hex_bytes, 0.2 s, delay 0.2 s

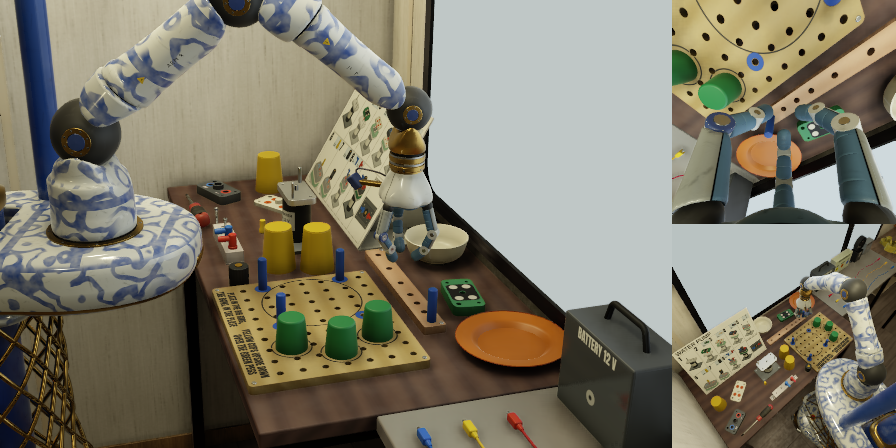R 118 673 1502, -1 100 1, 77 0 64, 29, tips 0 -23 147, 20 12 146, -19 11 146. Base. Camera 799, 0 38 92, 100 0 0

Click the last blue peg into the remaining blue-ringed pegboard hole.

6F78169707FF7FE822CA4800800800800800800800800800800800800
